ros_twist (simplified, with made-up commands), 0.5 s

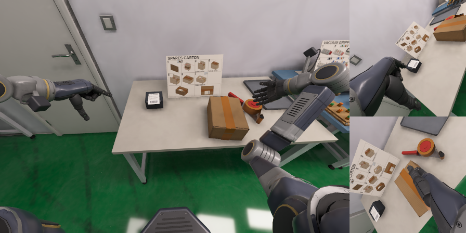R 565 -363 1055, 47 81 -37, 46 -57 -68, 29, tips 56 104 74, 27 143 96, 5 154 102, -18 145 97, -40 123 85. L 470 259 1073, 21 -15 -97, -79 55 -26, 71, tips 15 12 123, 15 -104 124, 6 -44 74, -10 -40 67, -21 -39 60. Base. Head -3 47. Camera 113 -4 1381, 68 -4 -73, -5 -100 0

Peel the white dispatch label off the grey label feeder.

right_twist: {linear: {x: 0.000, y: 0.000, z: 0.000}, angular: {x: 0.00, y: 0.00, z: 0.00}}
right_gripper: {position: 0.029}
right_thumb: {thumb_x: 0.000, thumb_y: 0.000, thumb_z: 0.000}
right_index: {index_x: 0.000, index_y: 0.000, index_z: 0.000}
right_middle: {middle_x: 0.000, middle_y: 0.000, middle_z: 0.000}
right_ring: {ring_x: 0.000, ring_y: 0.000, ring_z: 0.000}
right_little: {little_x: 0.000, little_y: 0.000, little_z: 0.000}
left_twist: {linear: {x: 0.047, y: -0.030, z: -0.042}, angular: {x: 0.47, y: -0.23, z: -0.44}}
left_gripper: {position: 0.037}
left_thumb: {thumb_x: 0.000, thumb_y: -0.053, thumb_z: 0.002}
left_index: {index_x: 0.000, index_y: 0.044, index_z: 0.003}
left_middle: {middle_x: 0.000, middle_y: 0.000, middle_z: 0.000}
left_ring: {ring_x: 0.000, ring_y: 0.000, ring_z: 0.000}
left_little: {little_x: 0.000, little_y: 0.000, little_z: 0.000}
cmd_vel: {linear: {x: 0.000, y: 0.000}, angular: {z: 0.000}}
head: {pan: 0.00, tilt: 0.00}
